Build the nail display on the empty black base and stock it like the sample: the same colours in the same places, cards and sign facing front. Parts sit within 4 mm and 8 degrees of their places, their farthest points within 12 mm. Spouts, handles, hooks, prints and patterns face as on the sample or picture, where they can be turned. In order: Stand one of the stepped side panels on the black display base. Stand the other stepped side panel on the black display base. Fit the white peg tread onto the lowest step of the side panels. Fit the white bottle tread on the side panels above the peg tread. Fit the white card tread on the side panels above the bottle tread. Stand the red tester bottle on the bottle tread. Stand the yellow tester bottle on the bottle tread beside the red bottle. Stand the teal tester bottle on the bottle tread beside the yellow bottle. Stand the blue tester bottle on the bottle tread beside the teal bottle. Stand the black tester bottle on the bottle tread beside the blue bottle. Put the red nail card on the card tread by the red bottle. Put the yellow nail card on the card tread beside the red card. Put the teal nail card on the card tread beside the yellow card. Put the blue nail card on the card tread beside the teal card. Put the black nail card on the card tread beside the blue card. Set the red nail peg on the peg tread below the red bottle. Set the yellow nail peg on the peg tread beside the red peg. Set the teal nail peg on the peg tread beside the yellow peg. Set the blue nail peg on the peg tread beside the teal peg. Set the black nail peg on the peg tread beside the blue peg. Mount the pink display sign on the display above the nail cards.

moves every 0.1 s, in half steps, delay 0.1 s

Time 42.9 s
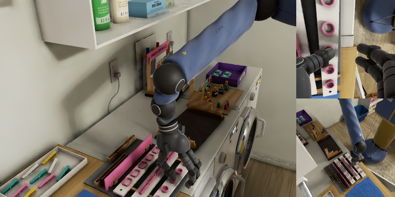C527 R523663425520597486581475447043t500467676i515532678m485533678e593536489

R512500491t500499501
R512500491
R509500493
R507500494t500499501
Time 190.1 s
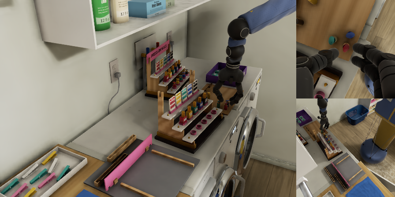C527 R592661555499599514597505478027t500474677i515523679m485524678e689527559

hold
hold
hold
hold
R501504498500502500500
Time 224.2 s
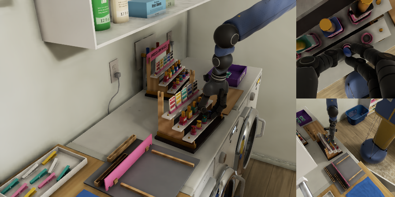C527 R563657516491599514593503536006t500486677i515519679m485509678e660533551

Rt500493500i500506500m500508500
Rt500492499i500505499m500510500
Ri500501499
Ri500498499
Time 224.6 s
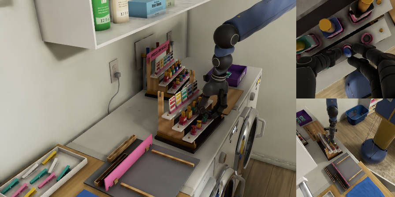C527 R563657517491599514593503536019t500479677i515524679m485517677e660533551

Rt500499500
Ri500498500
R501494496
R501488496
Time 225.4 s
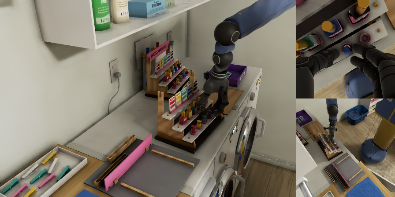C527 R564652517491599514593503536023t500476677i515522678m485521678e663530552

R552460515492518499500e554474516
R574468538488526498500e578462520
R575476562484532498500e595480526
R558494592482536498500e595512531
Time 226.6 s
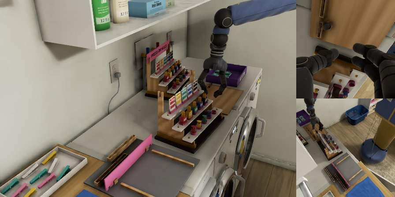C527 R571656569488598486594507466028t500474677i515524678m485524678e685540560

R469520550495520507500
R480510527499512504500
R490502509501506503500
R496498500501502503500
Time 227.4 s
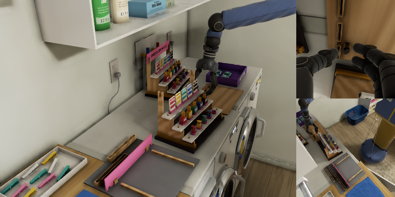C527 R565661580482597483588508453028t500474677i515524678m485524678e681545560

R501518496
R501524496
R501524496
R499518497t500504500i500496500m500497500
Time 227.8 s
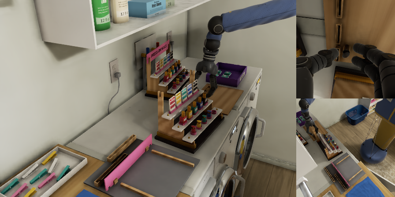C527 R565666579482597483588508452028t500474677i515524678m485524678e681548560

R501508498t500505500i500495500m500496500
R501502496t500505500i500495500
R501500496t500505500i500495500m500496500
R501500496t500505500i500495500m500496500
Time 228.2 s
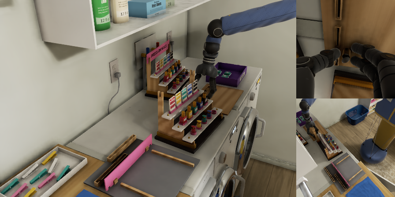C527 R565668580482597483587508452019t500479677i515520678m485521678e680549560

Rt500505500i500495500m500496500
R501502496t500505500i500495500m500496501
Rt500505500i500495500m500496501
Rt500501500i500495500m500501500
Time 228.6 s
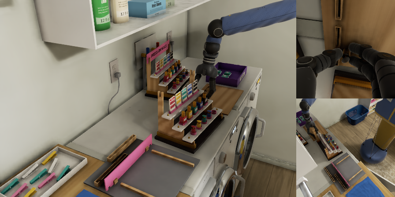C527 R565668580481597484587509452010t500483677i515514678m485517678e681549560

Ri500495500
Ri500495500m500501499
Rt500504499i500499499m500495499
R503494497m500494499
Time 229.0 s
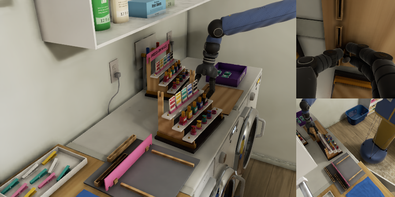C527 R565668580481597483587509452008t500484677i515509678m485519678e681549560

R504486495
R507474488500504500500
R510464478500512500500
R522448459501524498500
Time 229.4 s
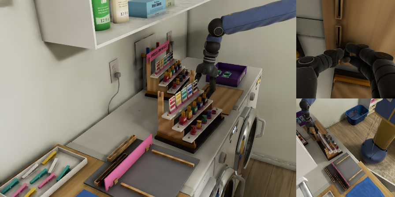C527 R566665578481597484586508450006t500485677i515509677m485517679e684547561

R531434439501536498500
R537422418500546500500
R540418404498552499500
R536424392498552499500e551482506
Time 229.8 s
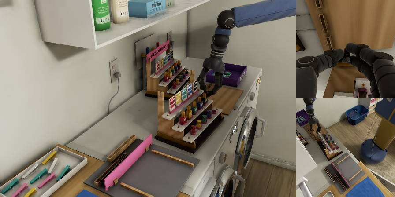C527 R572652565478597490569508428006t500485677i515509677m485517679e699544563

R526442382498554499500e531482503
R511478376496554499500
R495514381496552499500
R483542406496544499500
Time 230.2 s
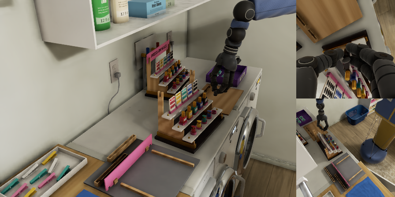C527 R577642544476597497540508409006t500485677i515509677m485517679e702541564

R478550439498534499500
R485538467498520499500
R493518485498510499500
R498504493
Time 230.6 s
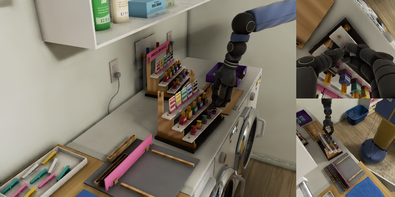C527 R573652530477597502515506401006t500485677i515509677m485517679e692546563

hold
hold
hold
R501496498500504500500
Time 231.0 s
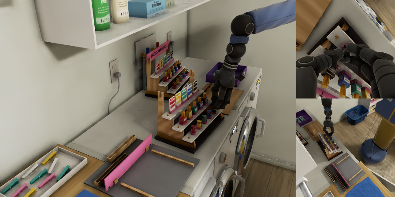C527 R572653529477597502514506401006t500485677i515509677m485517679e692547562

R503496499499508502500
R503496497497508501500
R505498498498510499500
R503500497498508499500
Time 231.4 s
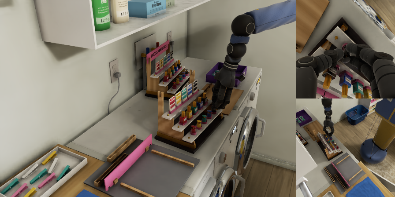C527 R573653530477597502508504400006t500485677i515509677m485517679e692547563

R501504496
R501508498
R501508498e502500501
R501506496
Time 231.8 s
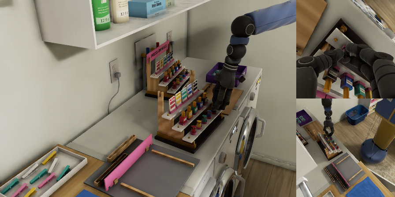C527 R573655530477597502507504400006t500485677i515509677m485517679e692548563

R500502496
Rt500501499m500498499
R501500498t500501500m500500501
Rt500498500i500502500m500502500
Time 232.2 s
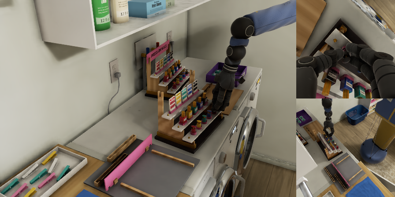C527 R573655530477597502507504400007t500484677i515509677m485518679e692547563

Rt500497500i500503500m500503500
Rt500496500i500505500m500504499
Rt500493500i500510501m500506500
R501498496i500509501m500503500
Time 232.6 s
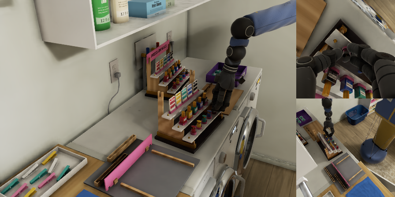C527 R573656530477597502507504400016t500480677i515514677m485522679e692548563

Ri500507501m500501500
Ri500504500
hold
R501498496
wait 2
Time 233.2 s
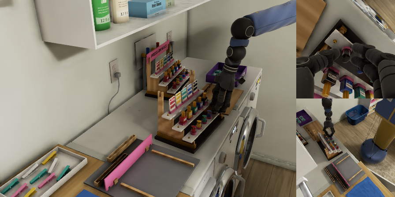C527 R573656529477597502507504400024t500476677i515522678m485523679e692548563

hold
R501498496502498501500
R501498496502496501500
R500500496504492500500
R499500497504490500500
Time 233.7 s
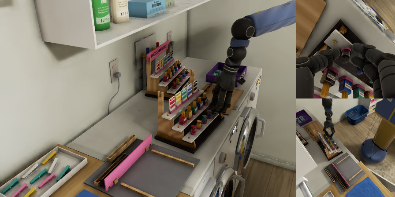C527 R573656529477597502509505400024t500476677i515522678m485523679e692548563

R500500496504490501500
R501498498504494501500
R501498498
hold
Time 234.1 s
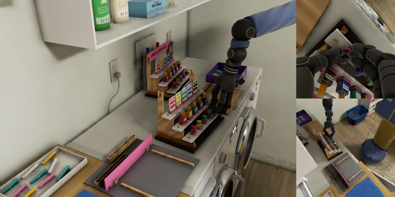C527 R573657529476597504515508401024t500476677i515522678m485523679e692548563

Rt500505500i500496500m500494500
Rt500506500i500495500
Ri500495500m500494500
Rt500506500i500495500m500493499
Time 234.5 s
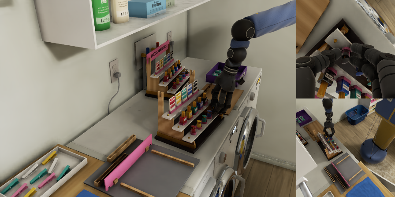C527 R573657529476597504515508401016t500481677i515519678m485519679e692548563

Rt500506500i500495500m500493499
Rt500501500i500495500m500499500
Ri500495500m500499499
Ri500495500
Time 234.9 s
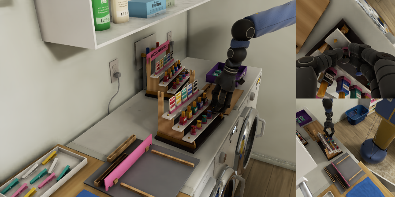C527 R573657529476597504514508401010t500483677i515513678m485517679e692548563

Ri500495500
Rt500503499i500499500
Rt500505498i500499499m500496499
hold
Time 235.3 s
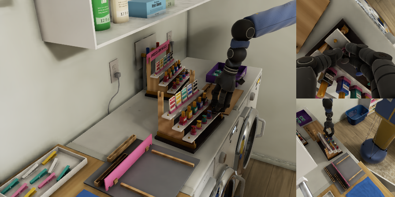C527 R573657529476597504514508401007t500483677i515509678m485517678e692548563

hold
Rm500495499
hold
hold
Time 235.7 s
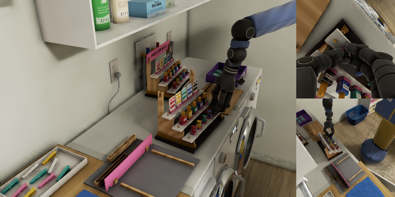C527 R573657529476597504514508401006t500484676i515509677m485517679e692548563

hold
R501496496500502500500
R501496496500506500500
R500496496500510500500
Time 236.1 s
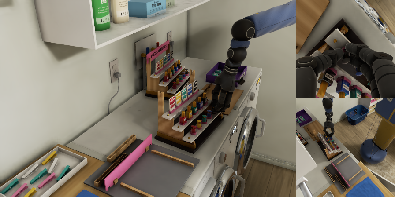C527 R573657529476597504513507401006t500484676i515509677m485517679e692548563

R500496496500512500500
R501496496500510500500
R501496496500508500500t500502500m500496499
Rt500501500m500499500
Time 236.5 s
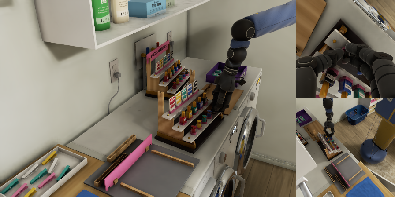C527 R573657529476597506506507400006t500484676i515509677m485517679e691548562

Rt500499500i500501500m500501500
R501498498t500498500i500503500m500502500
Rt500496499i500504500m500503499
Rt500495499i500505500m500504499
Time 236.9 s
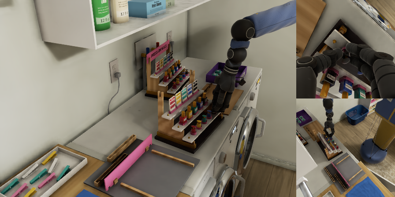C527 R573657529477597506505507400010t500482677i515511677m485519679e691548562

Rt500494500i500510501m500505500
Ri500510501m500503500
hold
hold
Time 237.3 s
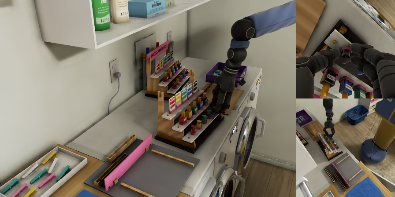C527 R573657529477597506505507400023t500476677i515521678m485522679e691548562

hold
hold
R501490496
R500480496
R498464493
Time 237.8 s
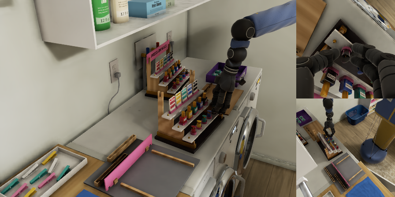C527 R573655529476597506505507400024t500476677i515522678m485522679e691547562

R496452488501498498500t500503500i500497500m500496500
R483450472501492498500t500503499i500497499m500496499
R467456452498488499500t500503500i500497500e463478491
R450462426497482497500t500503499i500498499m500497499e438476484
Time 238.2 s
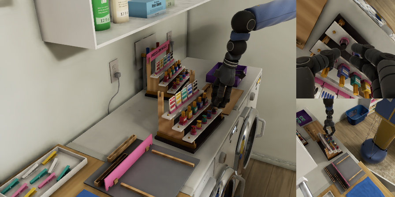C527 R569646524477597504510507401018t500479676i515519678m485519678e686543561

R437462411497476497500t500499500i500501500m500499500e419480477
R426464400497472497500t500500501i500500501m500500501e407484470
R420464398497470497500i500500501m500501500e399474461
R418470398497470497500t500501500e396452451
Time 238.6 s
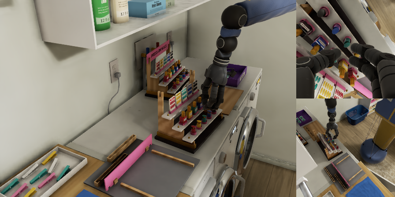C527 R554639504479598498529504404018t500479677i515519679m485519678e666537555

R416472399497470497500e397452445
R411476401497470497500e392472439
R407486404497472497500e392490435
R403496411499472497500
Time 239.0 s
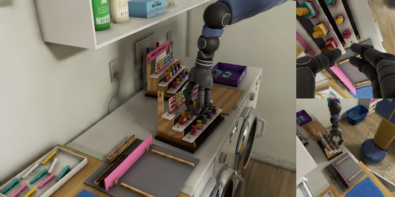C527 R535635483483598491549501413017t500480676i515519679m485519678e643529541

R399502416499472497500
R395512421499470497500
R393522426499470497500
R391534437499472497500e395520397
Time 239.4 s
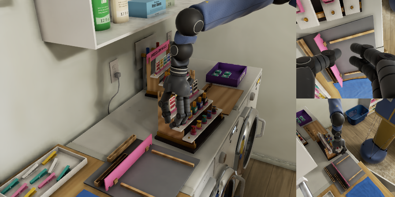C527 R513638467489599487567498426017t500480676i515519679m485519678e619531523

R390544447499472497500
R395552461501472498500
R402556472501474498500
R416554484501478498500
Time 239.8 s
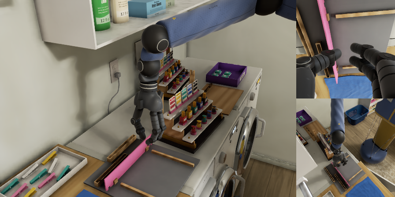C527 R493647459494599484579495439017t500480676i515519679m485519678e603535505

R433548492502482501500
R456532497502490501500
R479516499502496501500
R493504502501498503500
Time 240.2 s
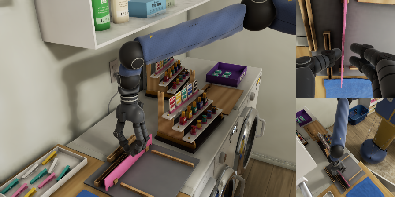C527 R480656457498599484585493449017t500480676i515519678m485519678e589544483

hold
hold
hold
hold
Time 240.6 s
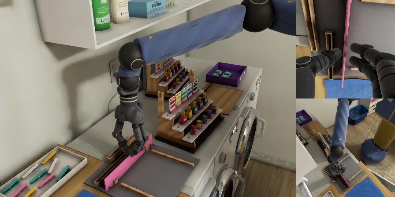C527 R479657457497599484586494449017t500480676i515519678m485519678e589544483

hold
R503500497
hold
hold
R503498499
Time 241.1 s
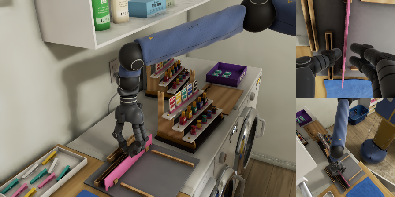C527 R479657457497599484586494449017t500480676i515519678m485519678e589544483

hold
hold
R503504497
R503510497502500501500
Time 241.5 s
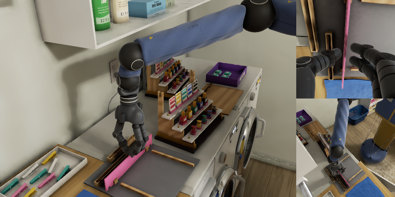C527 R479657457497599484586494449017t500480676i515519678m485519678e590544483

R503518499
R501522498
R501522496
R501518496t500502500i500496499m500498500
